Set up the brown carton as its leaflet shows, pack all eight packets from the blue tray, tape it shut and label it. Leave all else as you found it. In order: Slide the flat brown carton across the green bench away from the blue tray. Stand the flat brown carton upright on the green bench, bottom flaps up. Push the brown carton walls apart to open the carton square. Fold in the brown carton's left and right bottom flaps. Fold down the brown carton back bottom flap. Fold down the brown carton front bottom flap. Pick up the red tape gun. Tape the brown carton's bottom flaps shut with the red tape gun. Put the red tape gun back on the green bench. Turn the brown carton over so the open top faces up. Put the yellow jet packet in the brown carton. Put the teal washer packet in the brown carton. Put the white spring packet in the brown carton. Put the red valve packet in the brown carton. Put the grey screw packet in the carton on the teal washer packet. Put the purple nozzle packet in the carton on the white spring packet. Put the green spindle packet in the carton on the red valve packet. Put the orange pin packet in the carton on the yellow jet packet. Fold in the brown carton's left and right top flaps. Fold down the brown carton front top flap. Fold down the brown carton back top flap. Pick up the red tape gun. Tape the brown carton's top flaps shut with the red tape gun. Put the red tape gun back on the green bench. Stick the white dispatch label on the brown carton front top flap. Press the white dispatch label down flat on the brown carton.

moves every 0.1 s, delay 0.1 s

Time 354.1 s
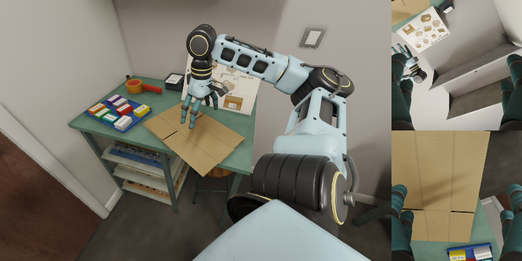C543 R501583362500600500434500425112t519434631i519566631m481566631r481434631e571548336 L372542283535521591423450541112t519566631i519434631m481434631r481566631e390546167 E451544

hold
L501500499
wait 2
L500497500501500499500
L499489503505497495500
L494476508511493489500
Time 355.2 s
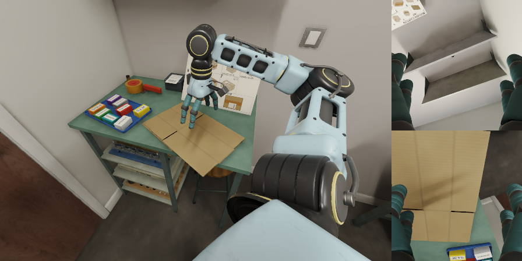C543 R501583362500600500434500425112t519434631i519566631m481566631r481434631e571548336 L366527288520491598406469517112t519566631i519434631m481434631r481566631e390548168 E451544

L430471499520466442500e499509502
L423499492513464434500
L425533488504465428500e499511501
L439567485494468425500e499511502
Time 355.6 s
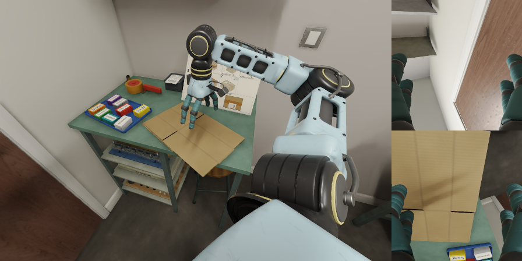C543 R501583362500600500434500425112t519434631i519566631m481566631r481434631e571548336 L341522287470478593409536480112t519566631i519434631m481434631r481566631e390550168 E451544

L460595481484472426500e499510501
Re498498500 L481612472475475430500e500504499
Re499498500 L498614458469478436500e502496495
L509602446468481444500e504491491
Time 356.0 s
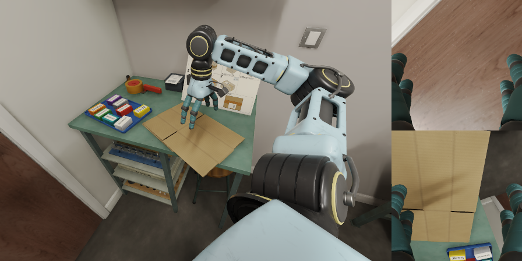C543 R502583362500600500434500425112t519434631i519566631m481566631r481434631e571548336 L330556279446533578470579446112t519566631i519434631m481434631r481566631e390552167 E451544

L517584441470485453500e504490491
L521563446475489462500e504490492
L520542458481493472500
L514523474488496482500
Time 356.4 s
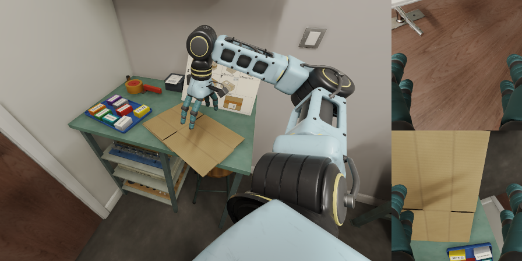C543 R501583362500600500434500425112t519434631i519566631m481566631r481434631e571548336 L336581262462575555514563424112t519566631i519434631m481434631r481566631e391549164 E451544

L507510487
L503503495
hold
hold
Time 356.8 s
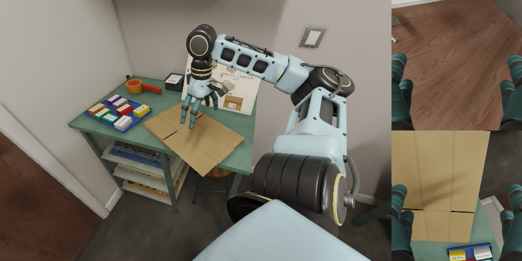C543 R501583362500600500434500425112t519434631i519566631m481566631r481434631e571548336 L338583258468580550520557421112t519566631i519434631m481434631r481566631e391549164 E451544

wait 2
R500500499
R498500497500499500500
R496501496499498500500
R494501494498496500500
R492501492497495500500e494498505
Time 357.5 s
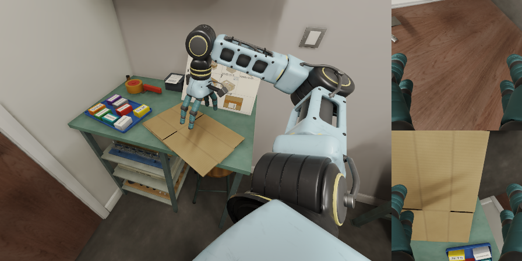C543 R501583361500600499435500424112t519434631i519566631m481566631r481434631e570547336 L338583258468580550520557421112t519566631i519434631m481434631r481566631e391549164 E451544

R490502490497494501500
R487503487496493501500
R484504485495492501500e489498507
R481505481494491502500e486499508
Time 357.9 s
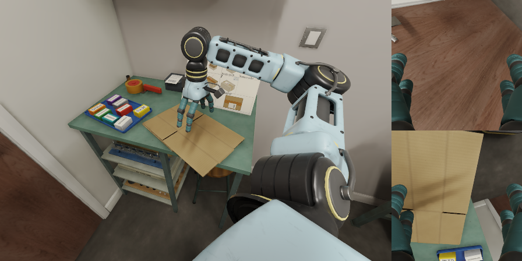C543 R497584358500600496440496420112t519434631i519566631m481566631r481434631e568546338 L338584258468580550520557421112t519566631i519434631m481434631r481566631e391549164 E451544

R479507478492490502500e484502509
R477509475491489503500e484504509
R475510471489488504500e482508510
R473512468487487505500e481511510
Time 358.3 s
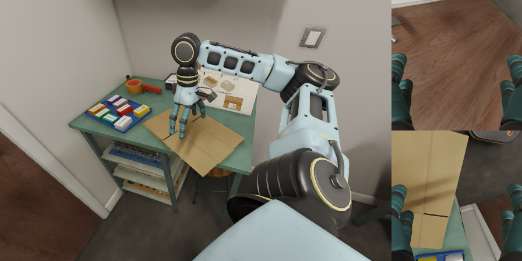C543 R490587351499599487450488414112t519434631i519566631m481566631r481434631e563547341 L338584258468580550520557421112t519566631i519434631m481434631r481566631e392549164 E451544

R473512464485487506500e481515510
R474513461483488507500e482520508 Le499500501
R475512458481488509500e483525507 Le499500501
R476511457479490510500e485531504
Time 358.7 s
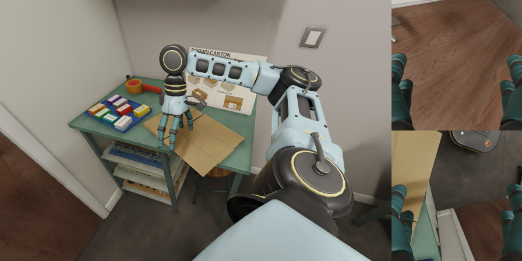C543 R481591339496596471464471411112t519434631i519566631m481566631r481434631e557553343 L338584258468580550520557421112t519566631i519434631m481434631r481566631e392549164 E451544

R478509457477491511500e488535502
R481507458475493512500e490538499
R485505461474495512500e494540496
R488503465473498513500e499542492
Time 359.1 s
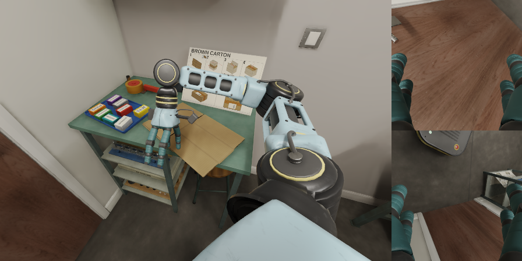C543 R473594325489584447478446419112t519434631i519566631m481566631r481434631e553565344 L338584258468580550520557421112t519566631i519434631m481434631r481566631e392549164 E451544

R492501471473501513500e505544487
R496500477473504513500e509543483
R500499485473507512500e514542479
R504499492474510511500e518539475
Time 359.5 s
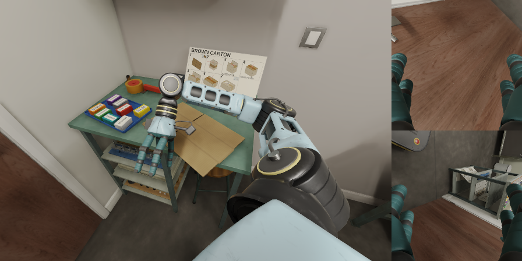C543 R470593315478562425487422439112t519434631i519566631m481566631r481434631e555578339 L338584258468580550520558421112t519566631i519434631m481434631r481566631e392549164 E451544

R508499499476512510500e521535473
R512500505478514509500e525531470
R516502510480516508500e527526468
R519503514482517507500e528521467
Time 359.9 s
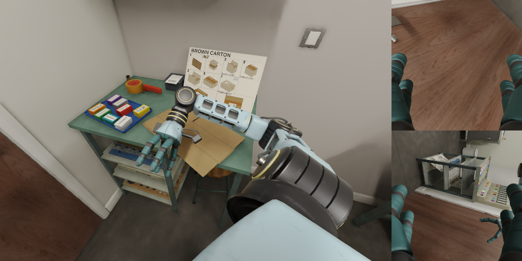C543 R471592315461537416491407464112t519434631i519566631m481566631r481434631e563588330 L338584258468580550520558421112t519566631i519434631m481434631r481566631e392549164 E451544

R522505517484518505500
R524505519487517504500
R526506519489517502500e527505470
R527506519491516501500e526501472
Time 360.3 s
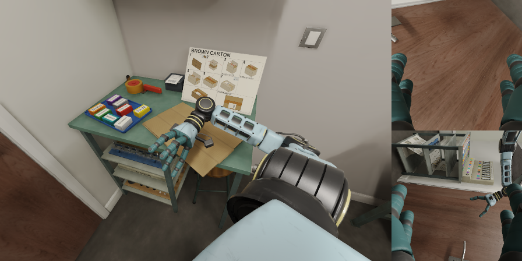C543 R478594320442519420491402483112t519434631i519566631m481566631r481434631e572593319 L338584259468580550520558421112t519566631i519434631m481434631r481566631e391549164 E451544

R527506517492515500500e524498474
R526506515494513500500e521496478
R523505513496511500500e518495481
R520504511497510499500e515494485
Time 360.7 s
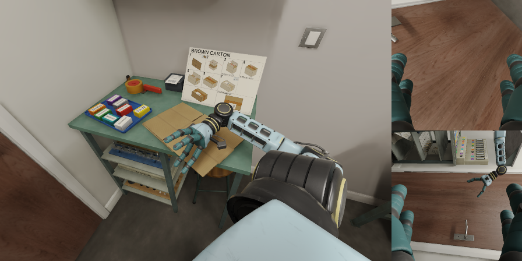C543 R486595327429512430490401493112t519434631i519566631m481566631r481434631e580592310 L338584259468580550520558421112t519566631i519434631m481434631r481566631e391549164 E451544

R516502509498508499500e512495488
R513502507498506499500e509496491
R509501504e505497495
hold
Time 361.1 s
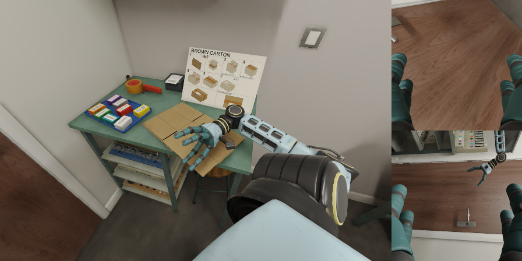C543 R491596330423511437488401497112t519434631i519566631m481566631r481434631e583590307 L338584259468580550520557421112t519566631i519434631m481434631r481566631e391549164 E451544

hold
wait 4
R501499498
hold
hold
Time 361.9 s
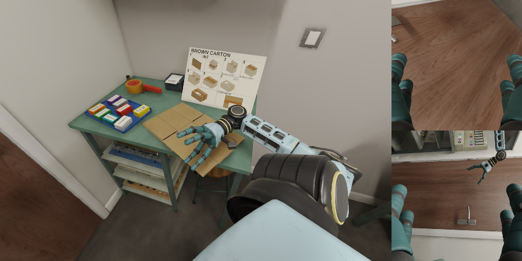C543 R492596330423511437488401497112t519434631i519566631m481566631r481434631e584590306 L338584259468580550520557421112t519566631i519434631m481434631r481566631e391549164 E451544

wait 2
B502500496
B505499488
B509499478
B513498469
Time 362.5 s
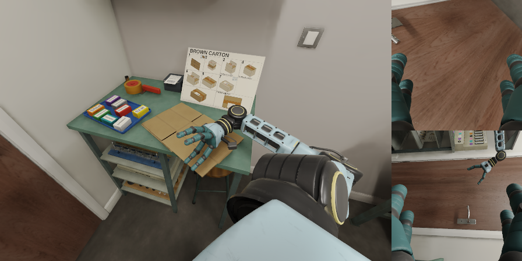C543 R491596330423511437488401497112t519434631i519566631m481566631r481434631e584590307 L337584259468580550520558421112t519566631i519434631m481434631r481566631e390549166 E451544

B517498460
B521497452
B524497444
B527496437
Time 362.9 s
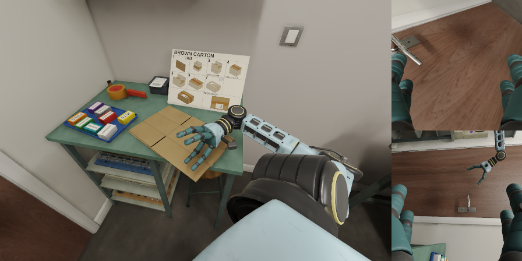C543 R491596330423511437488401497112t519434631i519566631m481566631r481434631e584590306 L337584259468580550520558421112t519566631i519434631m481434631r481566631e389549168 E451544

B529495430
B531494425
B533494420
B535494417
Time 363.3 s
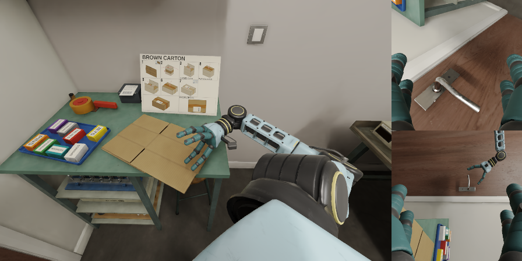C543 R492596330423511437488401497112t519434631i519566631m481566631r481434631e585590306 L337584259468580550520557421112t519566631i519434631m481434631r481566631e389549169 E451544

B536494415
B536494414
B536494414
B536494415
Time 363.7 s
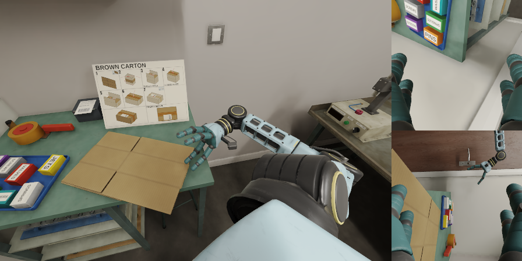C543 R492596330423511437488401497112t519434631i519566631m481566631r481434631e585590305 L338584259468580550520557421112t519566631i519434631m481434631r481566631e389549169 E451544

B535494417
B533494420
B532494424
B530495430
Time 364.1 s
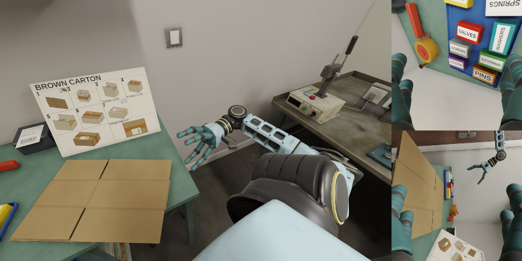C543 R492596330423511437488401497112t519434631i519566631m481566631r481434631e585590305 L338584259468580550520557420112t519566631i519434631m481434631r481566631e389549168 E451544

B527496436
B524496443
B521497450
B517497459
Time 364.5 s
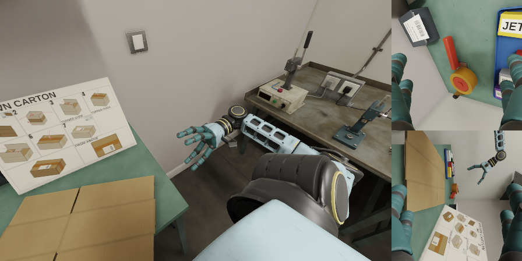C543 R492596330423511437488401497112t519434631i519566631m481566631r481434631e585590306 L338584258468580550520557421112t519566631i519434631m481434631r481566631e390549166 E451544

B513498468
B510499477
B506500486
L500500498500500500500
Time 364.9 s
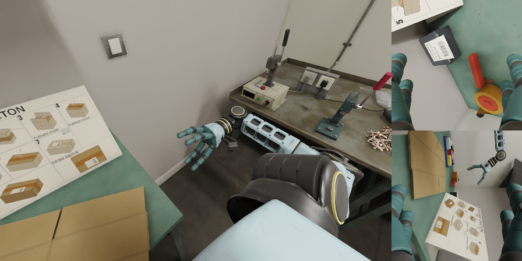C543 R492596330423511437488401497112t519434631i519566631m481566631r481434631e584590306 L338584258467580550520557420112t519566631i519434631m481434631r481566631e391549164 E451544

hold
hold
hold
hold
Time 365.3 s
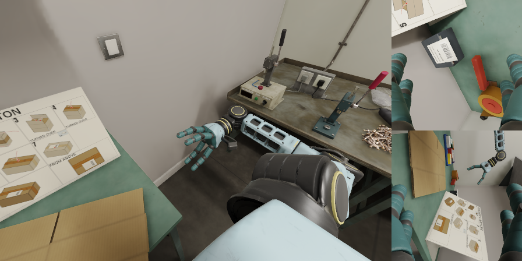C543 R492596330423511437488401497112t519434631i519566631m481566631r481434631e584590307 L337584259468580550520557420112t519566631i519434631m481434631r481566631e391549164 E451544

hold
E511501
E533502
E564504
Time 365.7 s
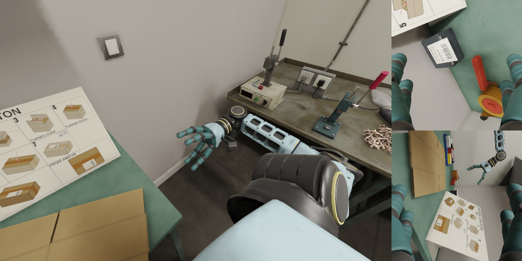C543 R493596330422511438488401497112t519434631i519566631m481566631r481434631e585590305 L338584261469580550518557420112t519566631i519434631m481434631r481566631e390549166 E452544

E597506
E625507
E647509
E660509
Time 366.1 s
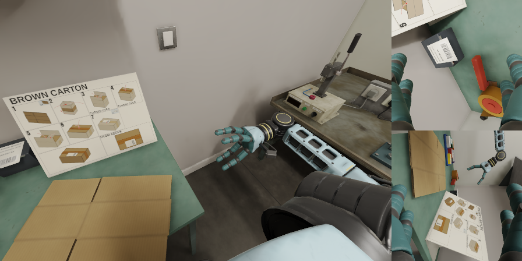C545 R532596324404511473488401502112t519434631i519566631m481566631r481434631e606590266 L362583321490580559486557419112t519566631i519434631m481434631r481566631e373549213 E475545

E663510
E655509
E639508
E613507
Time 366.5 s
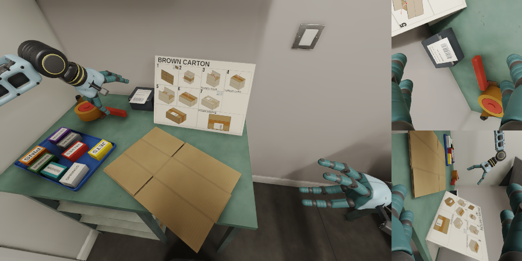C547 R581595284408511538492401509112t519434631i519566631m481566631r481434631e604589191 L445583386529580552439557445112t519566631i519434631m481434631r481566631e387548294 E513547

E581505
E547503
hold
hold
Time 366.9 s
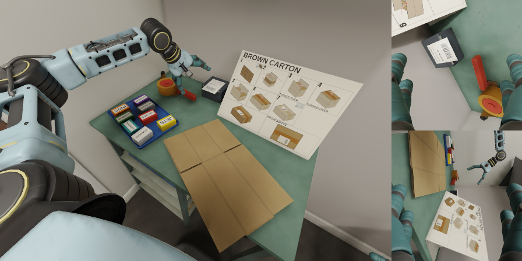C548 R593595253426511567495401511112t519434631i519566631m481566631r481434631e584589158 L500582395544580540424557469112t519566631i519434631m481434631r481566631e414547327 E533549

hold
hold
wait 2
R499516501502500501500t500508500i500492500m500492500r500508500 L499512494491501504500
R499534502504500502500t500512500i500488500m500488500r500512500 L499525487482502509500
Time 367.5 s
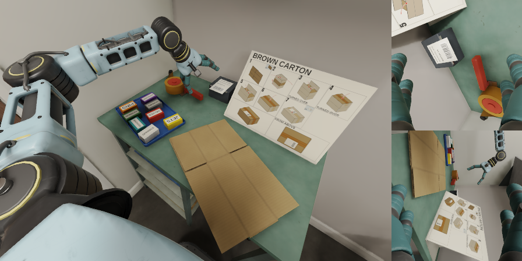C548 R594595251427511568495401511112t519434631i519566631m481566631r481435631e583589157 L502582395545580539424557470112t519566631i519434631m481434631r481566631e416547329 E534549

R499554504506499503500t500511500i500489500m500489500r500511500e498519515 L498541480472503514500
R499567506506499504500t500511499i500489499m500489499r500511499e499523521 L499551476466505517500
R499574506506497503500t500511500i500489500m500489500r500511500e501525528 L498559471462506518500
R498574507505497502500t500511500i500489500m500489500r500511500e502527533 L498563469460507517500
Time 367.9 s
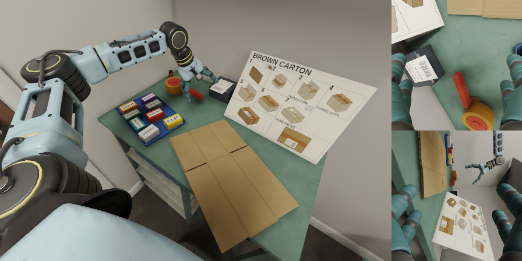C548 R594612253426503567500400504085t519450631i519551631m481551631r481449631e582596163 L501596388533594510415534459112t519566631i519434631m481434631r481566631e427549334 E534549

R497566506503496500500t500512500i500488500m500488500r500512500e503524534 L498560470464506514500
R497555505502497499500t500512500i500489500m500489500r500511500e503519531 L498551474470505510500
R498535503t500512500i500489500m500489500r500511500 L498534482481503506500
Rt500512500i500488500m500488500r500512500
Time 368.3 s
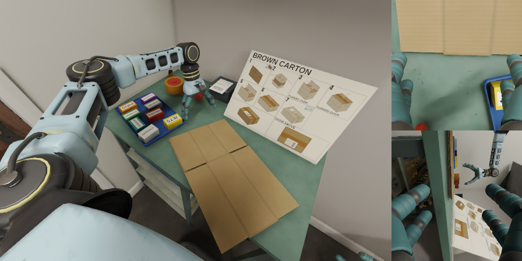C548 R593633255424499564501400500057t519465631i519538631m481538631r481462631e582603173 L500615378517594471410503457112t519566631i519434631m481434631r481566631e441555337 E534549

R499505499499499499500t500512500i500488500m500488500r500512500
Rt500505500i500488500m500488500r500512500
Rt500505500i500494500m500494500r500506500
Rt500501500
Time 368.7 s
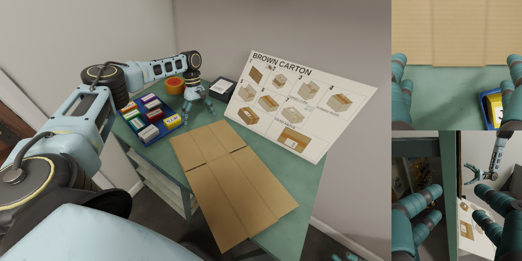C548 R593636255423500564500400500032t519476631i519525631m481525631r481475632e583603174 L500618376516593466409500458112t519566631i519434631m481434631r481566631e442556337 E534549

Rt500508498i500491497m500491497r500509497
Rt500501499i500498499m500498499r500502499
Rt500506498i500490497m500490497r500510497 L499499500
Rt500498501i500502501m500502501r500498501
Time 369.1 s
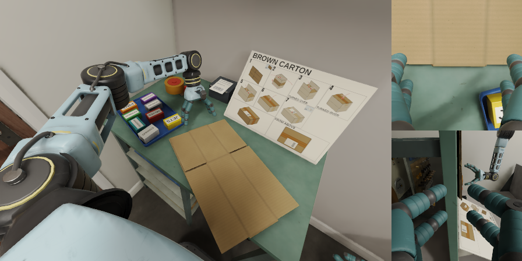C548 R593636255423500564500400500022t519481630i519520630m481520630r481481630e583603174 L500618376516593466409500458112t519566631i519434631m481434631r481566631e442556337 E534549

hold
hold
L501512499
Rt500499500 L502525498
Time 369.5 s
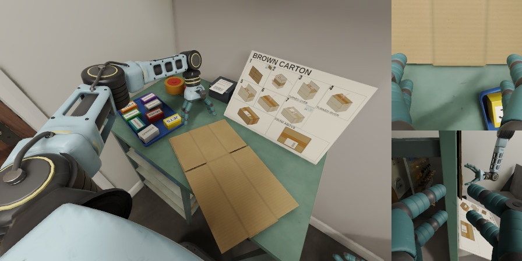C548 R593636255423500564500400500025t519480631i519521631m481521631r481479631e583603174 L500618377516593466409500458112t519566631i519434631m481434631r481566631e443556337 E534549

L503536498
L503538497
L504530493
L505519488
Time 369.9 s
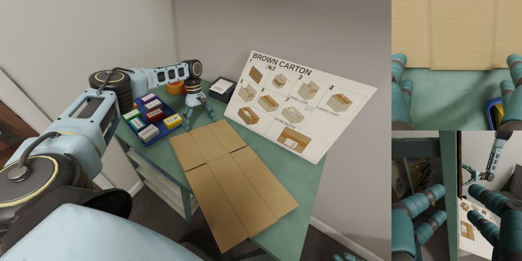C548 R593636255423500564500400500026t519479631i519521631m481521631r481479631e583603174 L501629376516593466409500458112t519566631i519434631m481434631r481566631e445562337 E534549

L502509482501498500500
L499504477500496500500
L495503472500493500500e470496496
L494503467499491499500m500504501r500497501e467495495
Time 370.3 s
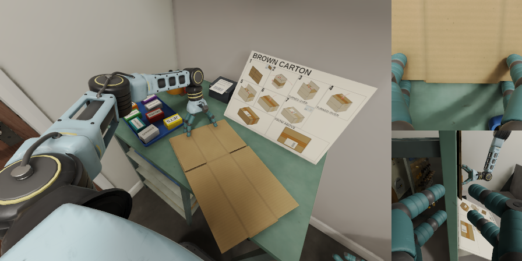C548 R593636255423500564500400500026t519479631i519521631m481521631r481479631e583603175 L502632372516593467410500456112t519566631i519434631m481431630r481568630e440562337 E534549

L493503462499489499500m500505502
L494503458499488499500r500496502
L495502455499487499500m500506503r500495502
L496502454499487499500m500507503r500494503
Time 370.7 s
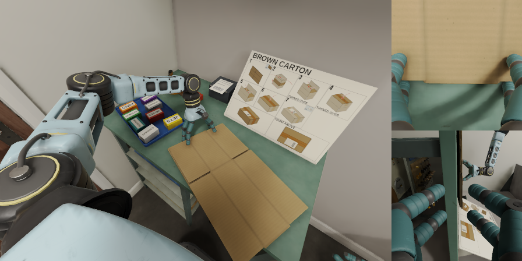C548 R593636255423500564500400500026t519479631i519521631m481521631r481479631e583603175 L501632360519593470416500446112t519566631i519434631m481430629r481569630e428559334 E534549

L498502454498487499500m500508503
L499503454498487499500m500508503r500494503
L501503456499488499500r500494502
L502503459499489499500r500494502
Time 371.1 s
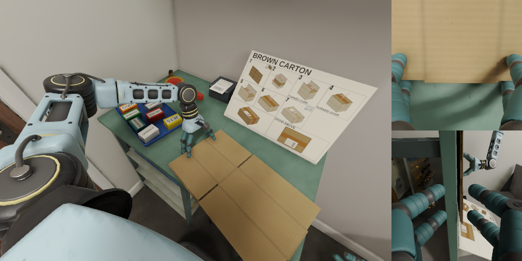C548 R593636255423500564500400500026t519479631i519521631m481521631r481479631e583603175 L501631347523593473425500434112t519566631i519434631m481432630r481567631e420559331 E534549

L503503464499490498500m500508503
L503504469499491498500
L502504478r500495502
hold
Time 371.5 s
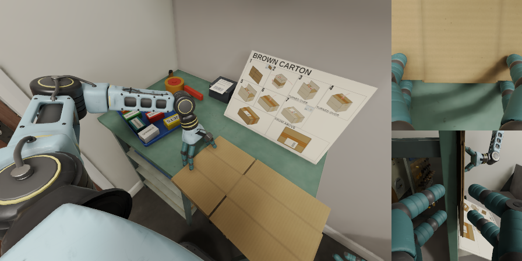C548 R593636255423500564500400500026t519479631i519521631m481521631r481479631e583603175 L502631336526593475432500427112t519566631i519434631m481434631r481566631e416559329 E534549

hold
L500504496499499499500
hold
Lm500508503r500494502
hold
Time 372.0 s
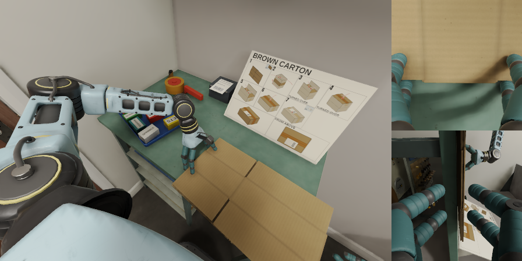C548 R593636255423500564500400500026t519479631i519521631m481521631r481479631e583603175 L502631335527593476433500426112t519566631i519434631m481433631r481566631e416559329 E534549

R494499502500501500500 L496497500t500495500i500505500m500508501r500493501
R484499507500503500500 L490484506m500507500r500494500
R474498511501504500500 L482469513498498495500t500495500i500505500
R469498514 L475456518494496489500t500495500i500504500m500505500r500496500
R470498515500503500500 L470456520490493482500t500495500i500505500m500505500r500496500
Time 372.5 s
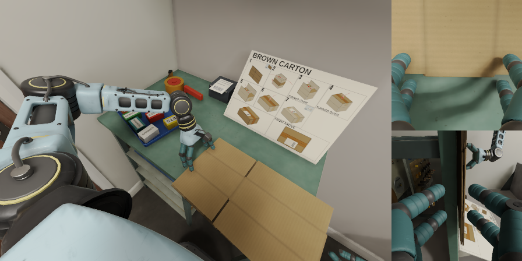C548 R588635258425500566500400500026t519479631i519521631m481521631r481479631e578604172 L498625337529592475434500425105t519560631i519439631m481440631r481560631e410556325 E534549

R474499515 L468463521487491477500t500496500m500505500r500495500
R481499513500501500500 L473474518488492478500t500496500i500504500m500505500r500496500
L483485512492495485500t500496500i500504500m500505500r500496500
R496500503 Lt500496500i500504500m500505500r500496500
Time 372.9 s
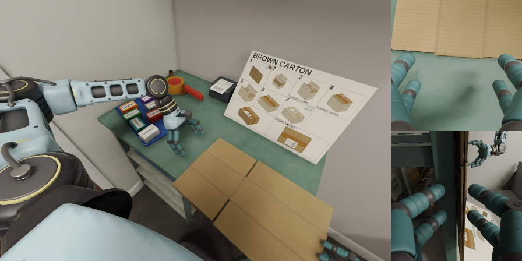C548 R580635263426500567500400500026t519479631i519521631m481521631r481479631e576606172 L490614343552579467441505419094t519554631i519444631m481446631r481555631e401554317 E534549

L498497501t500496500i500504500m500505500r500496500
Lt500496500i500504500m500505500r500496500e498502498
Lt500496500i500504500m500505500r500496500e498503498
Lt500496500i500504500m500505500r500496500e500504498
